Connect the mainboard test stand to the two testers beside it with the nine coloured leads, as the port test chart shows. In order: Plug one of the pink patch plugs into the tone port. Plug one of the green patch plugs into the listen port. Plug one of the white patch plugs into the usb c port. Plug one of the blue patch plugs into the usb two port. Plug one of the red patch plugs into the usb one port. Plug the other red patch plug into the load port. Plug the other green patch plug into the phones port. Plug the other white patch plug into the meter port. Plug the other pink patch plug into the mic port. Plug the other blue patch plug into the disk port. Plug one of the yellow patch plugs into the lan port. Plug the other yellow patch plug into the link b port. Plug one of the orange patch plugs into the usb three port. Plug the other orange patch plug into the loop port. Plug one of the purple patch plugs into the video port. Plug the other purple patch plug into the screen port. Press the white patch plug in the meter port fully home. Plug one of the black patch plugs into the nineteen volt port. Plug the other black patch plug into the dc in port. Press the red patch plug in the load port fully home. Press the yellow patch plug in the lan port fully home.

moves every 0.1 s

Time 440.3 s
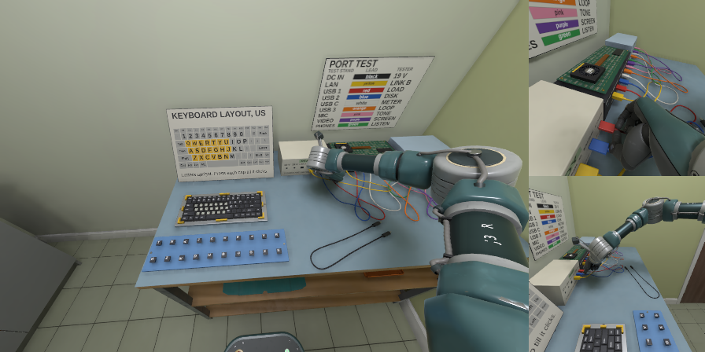C545 R567633386495588546600503505000t517538606i519557607m506543574r490540566l478539559e590555304 E496545

R497498505500501499500t501498502
R497498505501501503500
R497498506501501503500i500499501
R497498506501501499500
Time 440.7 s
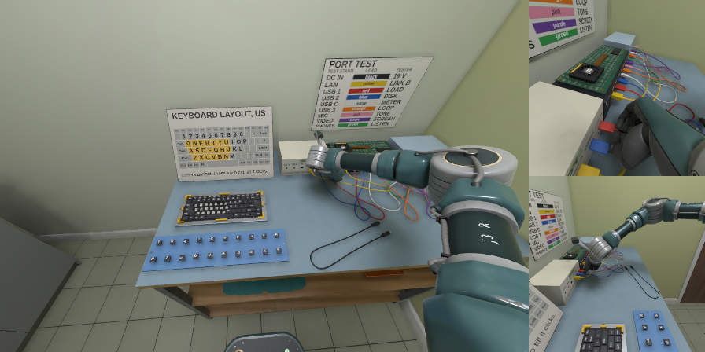C545 R567633387495588547600504502000t517538606i518557608m506543574r490540566l478539559e589556305 E496545

hold
hold
hold
Rt500498502
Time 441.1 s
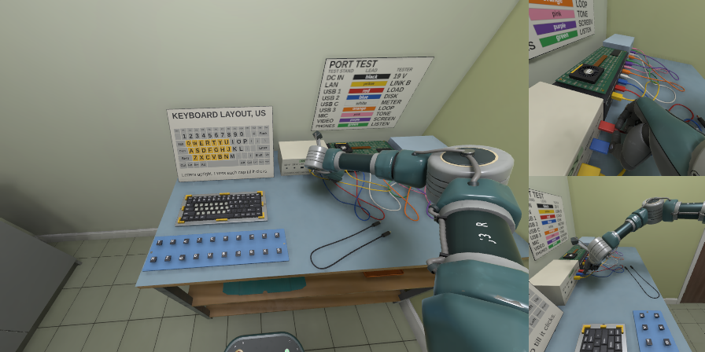C545 R567633387497588547600502502000t518538606i518557608m506543574r490540566l478539559e588556305 E496545

R498498507500499499500
R498498507500499497500
R498498507501498499500
R498498507501498504500
